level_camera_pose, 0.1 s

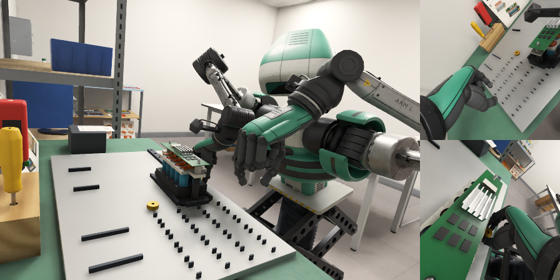R 8 285 710, -1 100 -1, -53 0 85, 20, tips 15 27 125, 24 61 126, 6 63 125, -10 40 66, -21 39 60. L 98 164 433, 0 100 -1, 98 0 21, 13, tips 15 -27 124, 15 -67 125, 6 -44 74, -10 -41 66, -22 -39 59. Base. Camera 313, 3 24 97, 99 -13 0
R502571427499600499447500585020t500500500i500500500m500500500r500500500l500500500 L525541358500600499598500521013t500500500i500500500m500500500r500500500l500500500 B500500500

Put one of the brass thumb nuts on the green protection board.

R502572428499600500447500585005t501506498i499497499m500499499 L524541358500600499598500521013r500500499
